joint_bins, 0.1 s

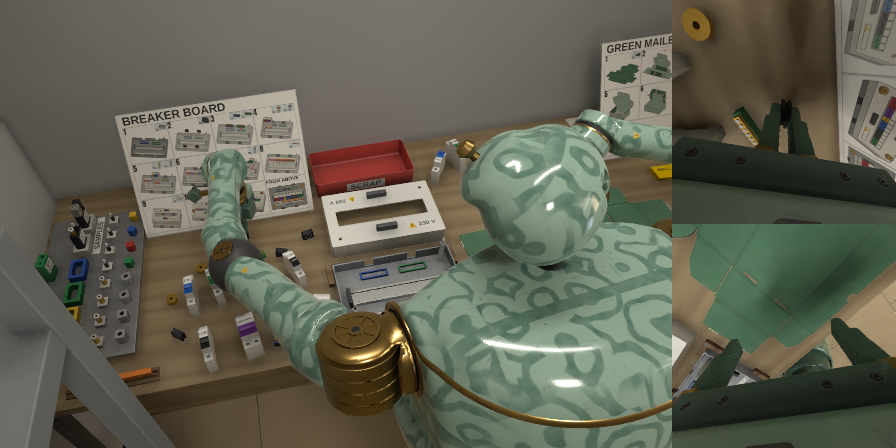R joints 89 73 -77 135 -129 115 -114, 362 -291 952, 0 0 -100, -67 -74 0, 110. L joints 80 29 -67 41 101 -104 -81, 644 348 836, 0 0 -100, 84 -54 0, 11. Torso joints 281. Base. Camera -211 337 1761, 65 -17 -74, -30 -95 -5

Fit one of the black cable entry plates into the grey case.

127 128 128 128 128 127 128 255 132 141 119 160 142 119 154 0 129 128 128 128
